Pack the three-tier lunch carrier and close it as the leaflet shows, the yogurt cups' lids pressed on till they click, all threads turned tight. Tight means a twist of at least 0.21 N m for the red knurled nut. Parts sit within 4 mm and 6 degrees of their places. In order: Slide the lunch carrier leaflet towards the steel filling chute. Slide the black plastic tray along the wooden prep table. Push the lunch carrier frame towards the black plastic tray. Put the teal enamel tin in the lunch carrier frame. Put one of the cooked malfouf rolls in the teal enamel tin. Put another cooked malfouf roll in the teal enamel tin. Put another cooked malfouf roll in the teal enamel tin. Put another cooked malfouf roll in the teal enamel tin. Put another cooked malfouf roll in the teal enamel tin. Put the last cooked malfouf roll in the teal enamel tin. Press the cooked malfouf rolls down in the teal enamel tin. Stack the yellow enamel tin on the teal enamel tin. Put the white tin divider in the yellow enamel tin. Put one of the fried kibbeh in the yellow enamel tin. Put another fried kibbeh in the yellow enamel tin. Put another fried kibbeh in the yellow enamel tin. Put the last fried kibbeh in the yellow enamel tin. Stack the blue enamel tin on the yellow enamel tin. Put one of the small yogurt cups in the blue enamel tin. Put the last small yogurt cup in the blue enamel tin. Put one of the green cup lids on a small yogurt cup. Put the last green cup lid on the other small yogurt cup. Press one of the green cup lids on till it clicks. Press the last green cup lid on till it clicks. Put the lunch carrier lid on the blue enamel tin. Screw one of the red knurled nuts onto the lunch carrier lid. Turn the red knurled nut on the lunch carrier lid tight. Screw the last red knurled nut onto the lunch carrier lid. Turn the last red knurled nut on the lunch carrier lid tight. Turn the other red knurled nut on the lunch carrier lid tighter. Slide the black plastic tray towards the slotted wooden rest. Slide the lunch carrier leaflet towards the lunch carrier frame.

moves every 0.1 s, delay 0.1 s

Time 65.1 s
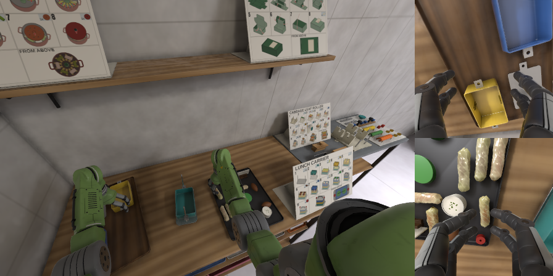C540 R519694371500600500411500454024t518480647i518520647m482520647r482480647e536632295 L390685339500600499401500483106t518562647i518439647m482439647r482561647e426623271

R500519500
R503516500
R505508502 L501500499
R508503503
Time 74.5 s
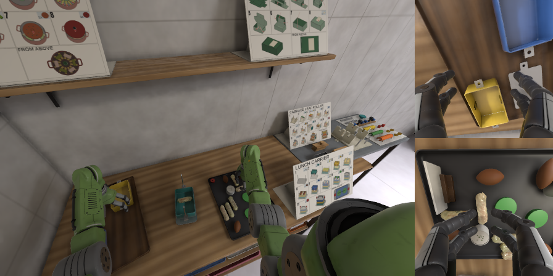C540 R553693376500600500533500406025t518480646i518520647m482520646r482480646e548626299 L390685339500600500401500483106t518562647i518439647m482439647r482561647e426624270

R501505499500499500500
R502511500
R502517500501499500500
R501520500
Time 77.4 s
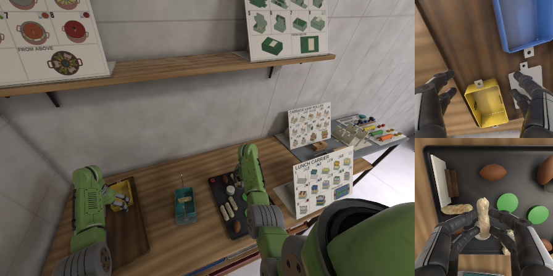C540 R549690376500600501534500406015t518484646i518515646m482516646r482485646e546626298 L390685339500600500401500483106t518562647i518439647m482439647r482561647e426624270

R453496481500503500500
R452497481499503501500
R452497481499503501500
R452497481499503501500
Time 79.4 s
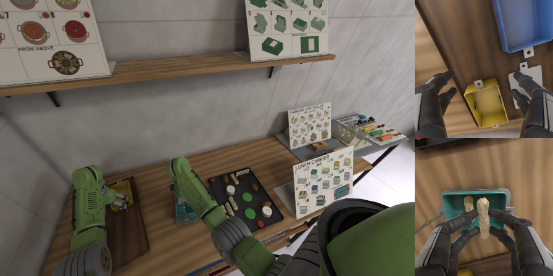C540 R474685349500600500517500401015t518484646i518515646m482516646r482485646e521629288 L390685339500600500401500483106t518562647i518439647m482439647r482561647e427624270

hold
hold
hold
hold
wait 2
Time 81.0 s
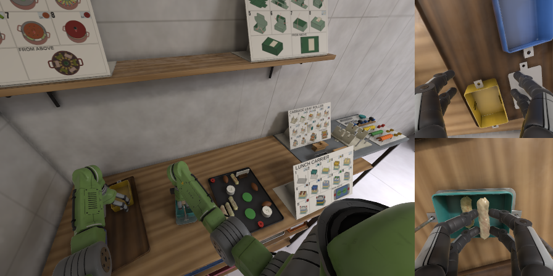C540 R473696350500600500517500402015t518484645i518516646m482516646r482485646e520631288 L390685339500600500401500483106t518562647i518439647m482439647r482561647e427625270

R500513506
R498504511
R497499516r500504499
R497499517 L501499499
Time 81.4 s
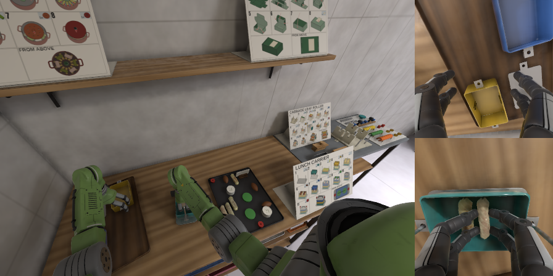C540 R472701352500600500517500402015t518484645i518516646m482516646r482485646e518631291 L390685339500600500401500483106t518562647i518439647m482439647r482561647e427625270

R497499516
R498499512
R499499506
hold
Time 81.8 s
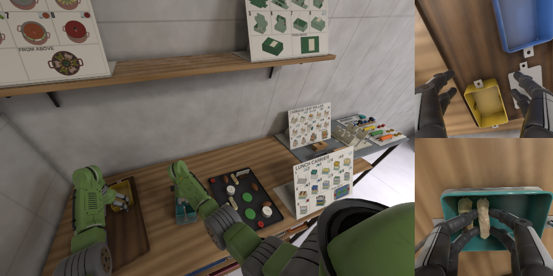C540 R470701359500600500517500402015t518484645i518516646m482516646r482485646e515627297 L390685339500600500401500483106t518562647i518439647m482439647r482561647e427625270

R502498494
R503498488
R505500481
R506500478
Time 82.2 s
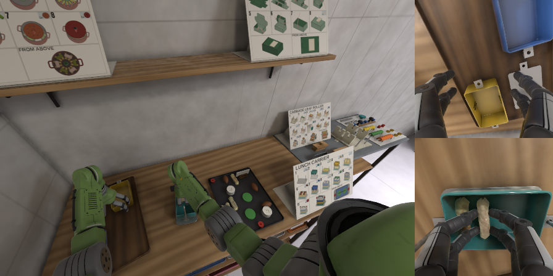C540 R471701357500600500517500401015t518484645i518516646m482516646r482485646e516628295 L390685339500600500401500483106t518562647i518439647m482439647r482561647e427625270

R506502481
R503502488
R502501494
hold
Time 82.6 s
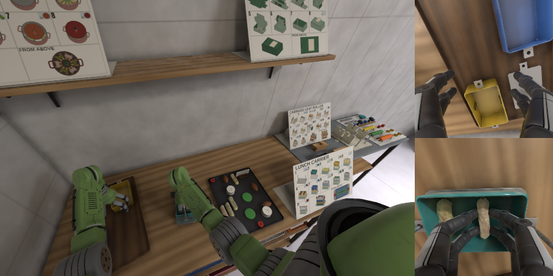C540 R472702350500600501517501402015t518484645i518516646m482516646r482485646e520632289 L390685339500600500401500483106t518562647i518439647m482439647r482561647e427625271

hold
hold
Rt500502499i500497499r500503499
Rt500501500i500499500m500499500r500501500
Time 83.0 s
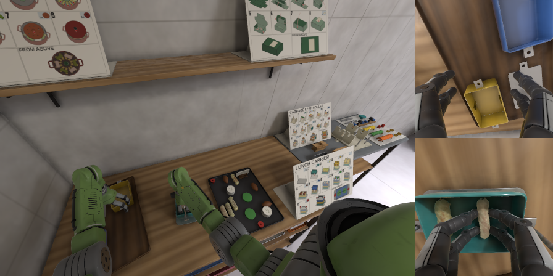C540 R472702350500600500517500402015t518484645i518516646m482516646r482485646e520632288 L390685339500600500401500483106t518562647i518439647m482439647r482561647e427625270

Rt500499500i500501500m500501500r500499500
Rt500499500m500502500r500499500
Rt500498500i500502500m500502500r500498500
Rt500497500i500503500m500502500r500497500
Rm500502500
Ri500503500m500502500r500497500
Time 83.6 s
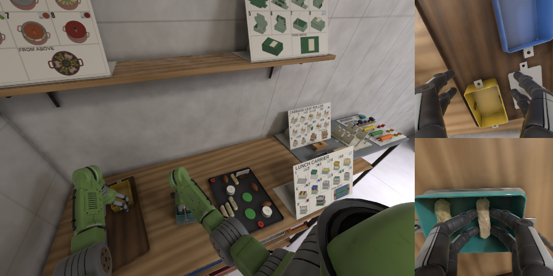C540 R472702350500600500517500402020t518482646i518518646m482518646r482482647e520632288 L390685339500600500401500483106t518562647i518439647m482439647r482561647e427625270

Rt500499500m500502500r500497500
Rt500499501i500502500m500502500
R501498499t500498501
R501493499
R501486500
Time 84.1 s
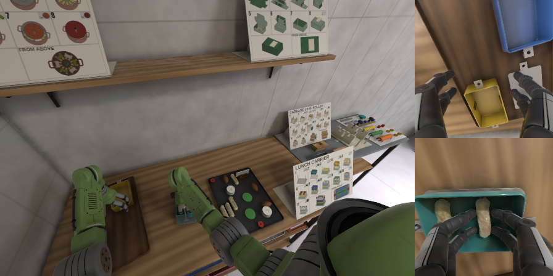C540 R472702350500600500517500401027t518479647i518521646m482521646r482478647e520632288 L390685339500600500401500483106t518562647i518439647m482439647r482561647e427625270

R501474500
R502465499500501500500
R508468500500504500500
R516478501499509500500
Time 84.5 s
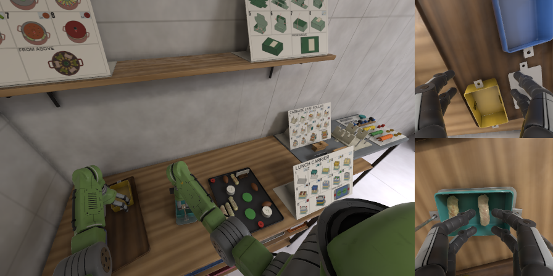C540 R474689350500600501515501401027t518478647i518522646m482521646r482478647e521629288 L390685339500600500401500483106t518562647i518439647m482439647r482561647e427625270

R528490502499516500500
R538499503500523499500
R547504503500528499500
R551506504499530500500
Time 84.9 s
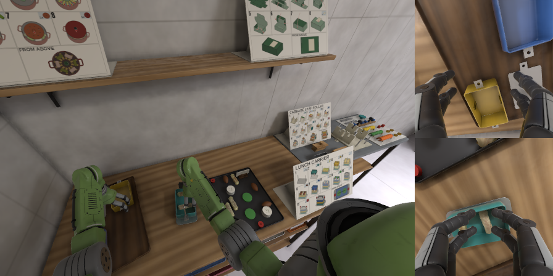C540 R486687351500600501489501401027t518478647i518522646m482521646r482478647e526631286 L390685339500600500401500483106t518562647i518439647m482439647r482561647e427625270

R553506504499531500500
R553505504500531499500
R552505504500531499500
R552506504500531499500
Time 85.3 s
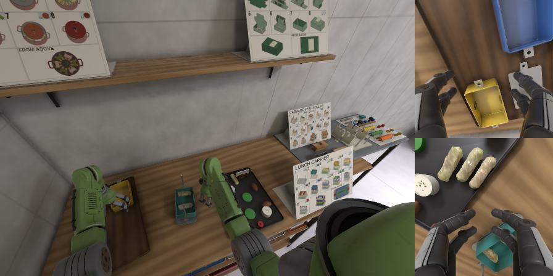C540 R508689353500600500445500417027t518478647i518522646m482521646r482478647e535634281 L390685339500600500401500483106t518562647i518439647m482439647r482561647e426625270

R552506504500531499500
R550506503500530499500
R544504503500526499500
R535503502500521499500
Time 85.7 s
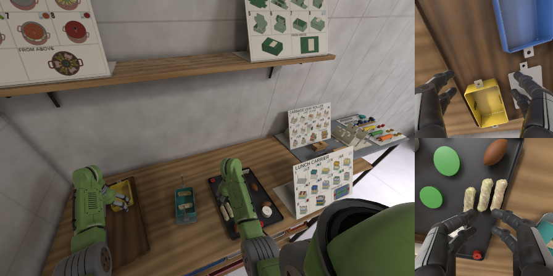C540 R530692355500600500414500450027t518478647i518522646m482521646r482478647e541637278 L390685339500600500401500483106t518562647i518439647m482439647r482561647e426625270

R524502502500514499500
R514501501500508499500
R507500499500504500500
hold
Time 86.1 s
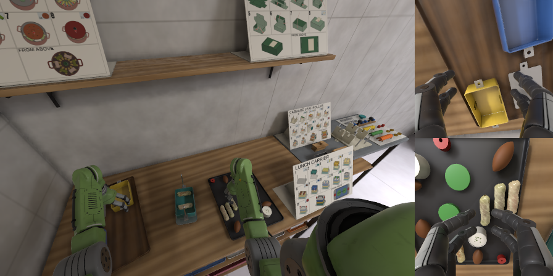C540 R539693355500600500406500467027t518478647i518522646m482521646r482478647e544638279 L390685339500600500401500483106t518562647i518439647m482439647r482561647e426625270

hold
hold
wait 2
R499500500
hold
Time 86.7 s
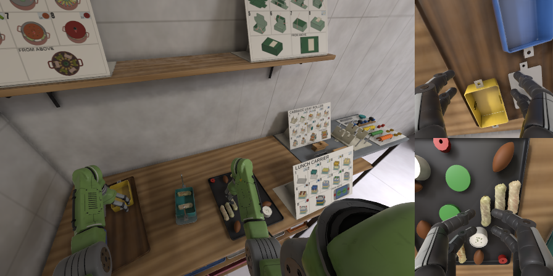C540 R539693355500600500406500467027t518478647i518522646m482521646r482478647e544638279 L390685339500600500401500483106t518562647i518439647m482439647r482561647e426625270

hold
hold
R501504498
R501510497501501500500
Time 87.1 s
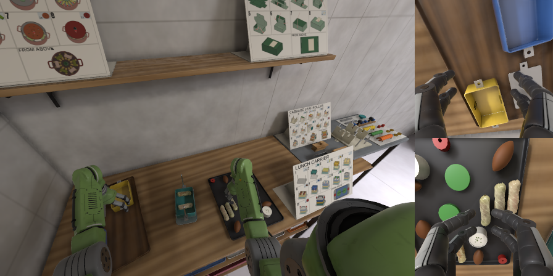C540 R539694355500600500406500467027t518478647i518522646m482521646r482478647e544638278 L390685339500600500401500483106t518562647i518439647m482439647r482561647e427625270

R501517497
R501520498
R504515500
R507508501
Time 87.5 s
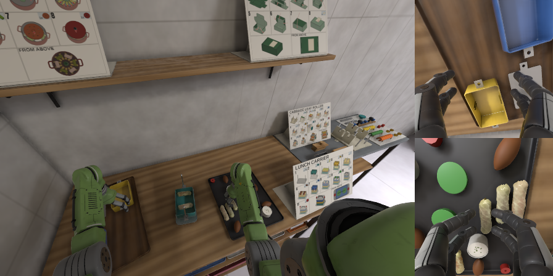C540 R540701355500600500405500468027t518478647i518522646m482521646r482478647e544640278 L390685339500600500401500483106t518562647i518439647m482439647r482561647e426625271

R509502502
R510499503
R506500501
R500502499500500499500
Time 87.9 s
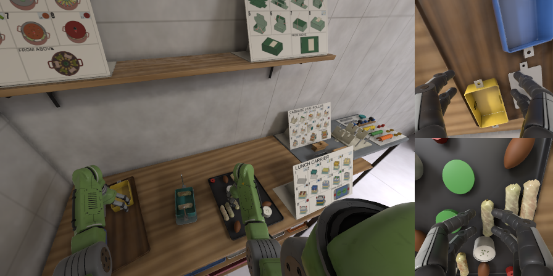C540 R543702356500600500405500468027t518478647i518522646m482521646r482478647e545640278 L390685339500600500401500483106t518562647i518439647m482439647r482561647e426625270

R496505498
R496506498
hold
hold
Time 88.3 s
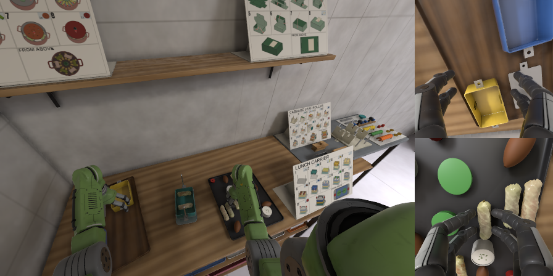C540 R542704356501600500405501468027t518478647i518522646m482521646r482478647e544641278 L390685339500600500401500483106t518562647i518439647m482439647r482561647e427625270

hold
Rt500503500i500498500m500498500r500503500
Rt500505500i500495500m500496500r500505500
Rt500505500
Rt500505500i500495500m500496500r500505500
Rt500501500i500500501m500496500r500505500
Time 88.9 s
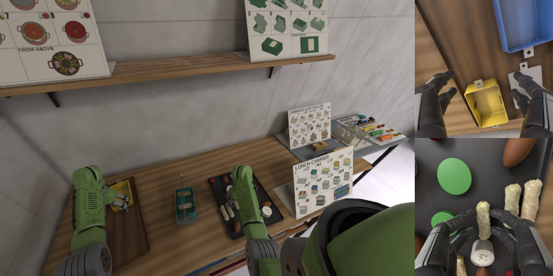C540 R542704356501600500405501468020t518482647i518519647m482519646r482482647e544641278 L390685339500600500401500483106t518562647i518439647m482439647r482561647e426625270

Rt500502499i500497499m500498499r500503499
Rt500505498i500492497m500494498r500507497
Rr500506497
R500499499m500494498
